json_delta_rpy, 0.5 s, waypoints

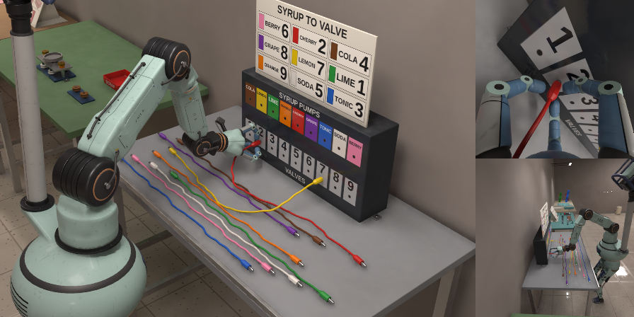R 650 174 68, 93 1 -37, 19 -87 46, 30, tips 0 -24 133, 19 11 132, -20 11 132. Base. Camera -477 -1204 1101, 52 68 -52, 79 -61 0

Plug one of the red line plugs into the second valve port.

{"arm": {"position": {"x": -1.6, "y": 0.4, "z": -2.1}, "rotation": {"roll": -0.1, "pitch": -9.9, "yaw": 0.1}, "thumb": {"thumb_x": 0.0, "thumb_y": 0.4, "thumb_z": -0.3}, "index": {"index_x": 1.3, "index_y": 0.2, "index_z": 0.1}, "middle": {"middle_x": -0.8, "middle_y": 0.3, "middle_z": 0.1}}, "base": {"forward": 0.2, "left": 0.0, "turn_left": 0.0}}
